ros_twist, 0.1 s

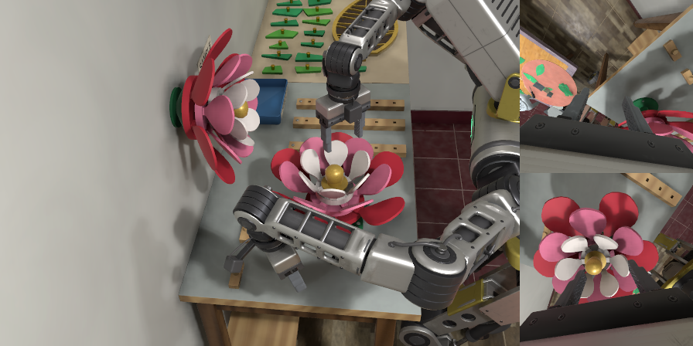R 381 61 258, 0 1 -100, -69 -73 0, 75. L 415 407 212, -19 -14 -97, 61 -79 0, 60. Base. Camera 209 1012 1086, 27 -67 -69, -95 -28 -10

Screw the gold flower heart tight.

right_twist: {linear: {x: -0.079, y: -0.230, z: 0.045}, angular: {x: 0.02, y: -0.01, z: 1.75}}
right_gripper: {position: 0.091}
left_twist: {linear: {x: 0.000, y: 0.000, z: 0.000}, angular: {x: 0.00, y: 0.00, z: 0.00}}
left_gripper: {position: 0.060}
cmd_vel: {linear: {x: 0.000, y: 0.000}, angular: {z: 0.00}}
